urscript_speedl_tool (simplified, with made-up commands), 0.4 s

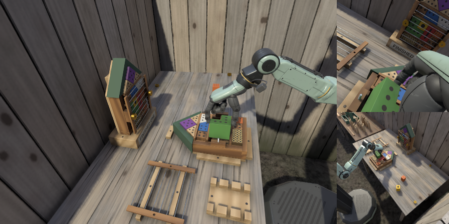R 157 495 585, -5 99 -16, -96 0 29, 48, tips 19 11 149, 19 102 150, 8 54 76, -14 51 68. Base. Camera 637, -6 59 80, 99 10 0

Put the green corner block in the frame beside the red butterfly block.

speedl(in_tool([0.020, 0.000, 0.015, 0.00, -0.28, 0.00]), a=5)
rq_move(182)
set_thumb([0.000, 0.000, 0.000])
set_index([0.000, 0.000, 0.000])
set_middle([0.000, 0.000, 0.000])
set_ring([0.000, 0.000, 0.000])
set_base([0.000, 0.000, 0.000])
